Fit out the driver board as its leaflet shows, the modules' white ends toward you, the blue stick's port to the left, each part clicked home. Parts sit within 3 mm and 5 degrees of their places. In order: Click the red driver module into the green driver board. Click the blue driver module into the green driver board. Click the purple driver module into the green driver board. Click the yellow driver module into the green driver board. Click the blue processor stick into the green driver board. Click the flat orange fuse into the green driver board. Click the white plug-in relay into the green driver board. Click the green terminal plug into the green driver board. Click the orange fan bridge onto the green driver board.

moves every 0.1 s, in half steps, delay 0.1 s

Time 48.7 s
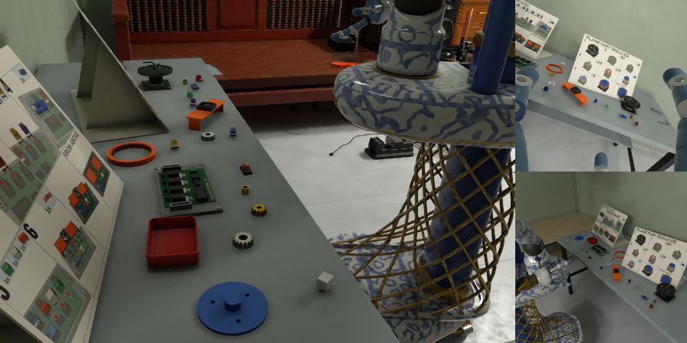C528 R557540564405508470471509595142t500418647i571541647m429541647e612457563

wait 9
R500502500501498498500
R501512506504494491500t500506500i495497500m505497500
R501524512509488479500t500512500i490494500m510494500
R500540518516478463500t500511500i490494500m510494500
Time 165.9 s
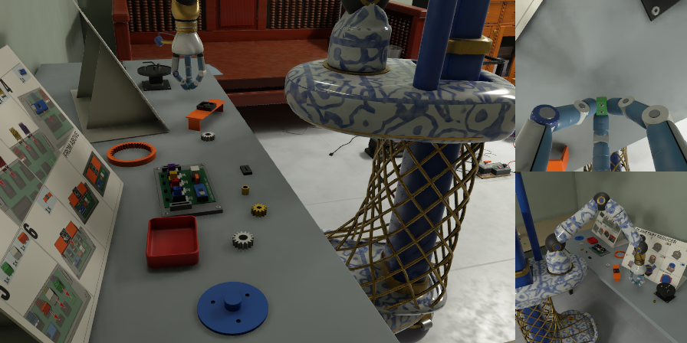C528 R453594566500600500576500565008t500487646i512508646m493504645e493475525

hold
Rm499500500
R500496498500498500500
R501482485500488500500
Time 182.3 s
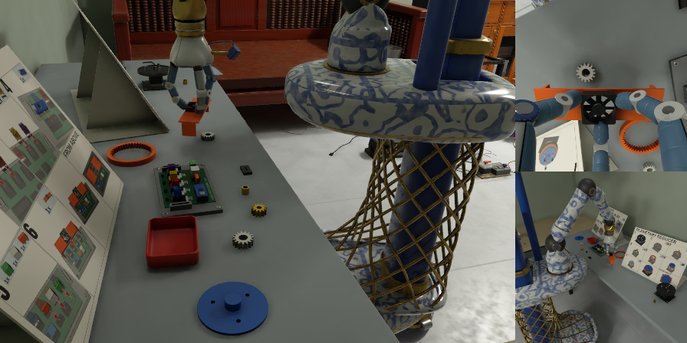C528 R467581484501600501444501417039t500467646i523513646m480512646e510457518

R495500386498478499500
R496500388498478500500
R496500388498480500500
R496500388498480500500
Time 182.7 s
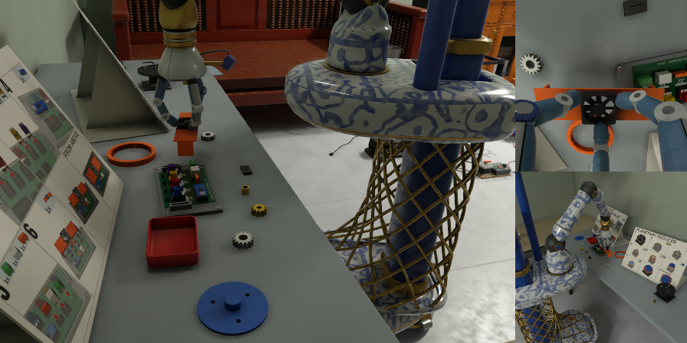C528 R466581460502600500457501410039t500467646i523513646m480512646e505463507

R494500390498480500500
R493500395498480500500
R495508411500482500500
R498518431500486500500
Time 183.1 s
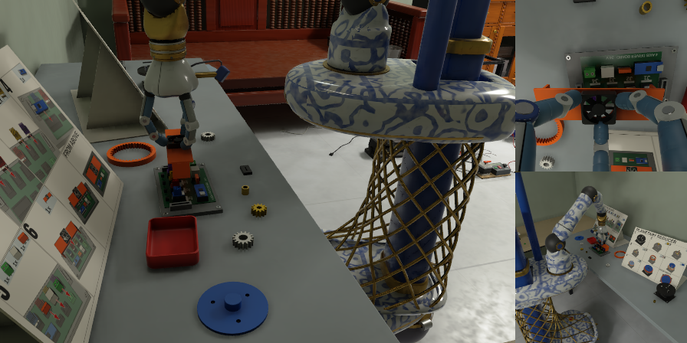C528 R465581437503600500471501404039t500467646i523513646m480512646e501472494

R499526461498492500500
R501526485
R500516498
R500506502
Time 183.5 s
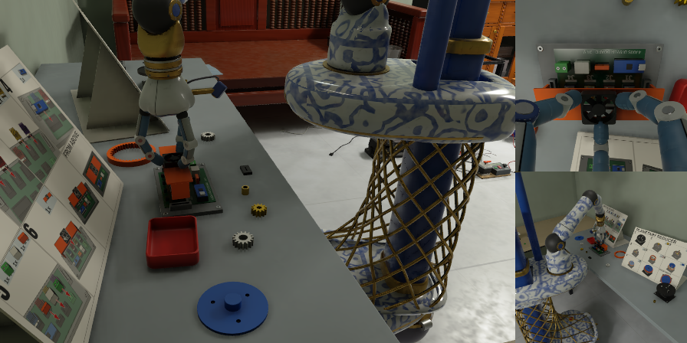C528 R465586430503600500476501403039t500467646i523513646m480512646e499478488

hold
hold
hold
R498506499500500502500
R498510499
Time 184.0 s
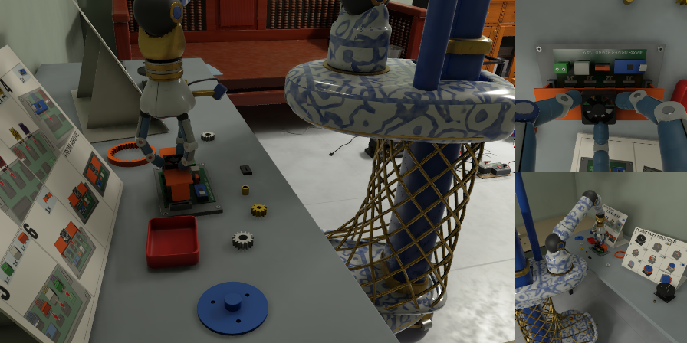C528 R465587430503600500476501403039t500467646i523513646m480512646e499479488

R500508498
R500504500
R500506500e495504505
R500508500
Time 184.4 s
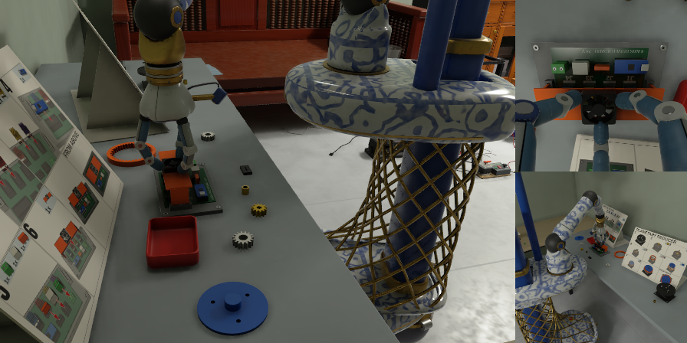C528 R465588430502600500476501403039t500467646i523513646m480512646e498480487

hold
hold
hold
R500504502499500502500
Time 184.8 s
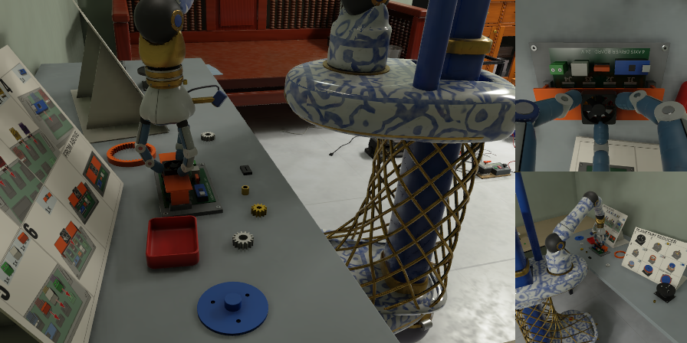C528 R465590430502600500476501403039t500467646i523513646m480512646e497480487

R500508502
R500512500499500502500
R500514500
R500514500
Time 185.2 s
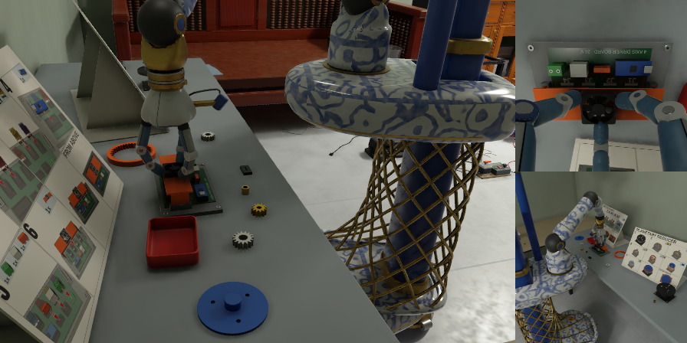C528 R465591430500600499476499403039t500467646i523513646m480512646e497480487

R500518500
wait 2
R498512500
R498508500
R500502500
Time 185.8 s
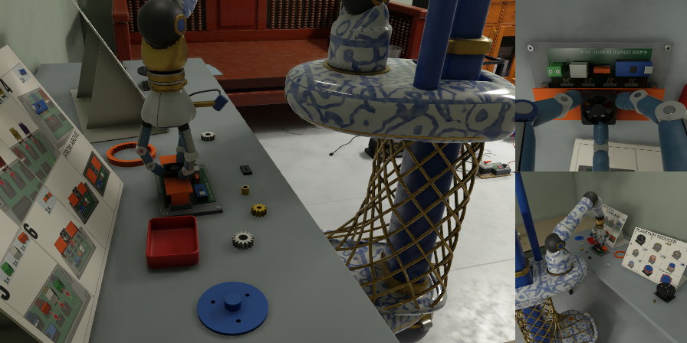C528 R465591430501600500476500403039t500467646i523513645m480511646e497481487

R500500500
R500498500
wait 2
Rt500505499i494497498m506497498
Rt500499500i499500500m500499500
Ri501500500m499500500
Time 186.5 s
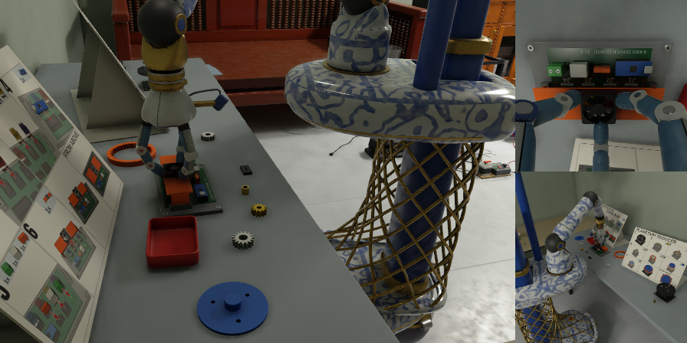C528 R465591430500600499476499403041t500466646i524514646m479512646e498480487

Rt500499500i501501500m499501500
Rt500498500i502501500m498501500
Rt500498500i502501500m498502500
Rt500496500i503502500m497502500
Rt500498500i504503500m495503500
Rt500501500m496502500
Rt500503500
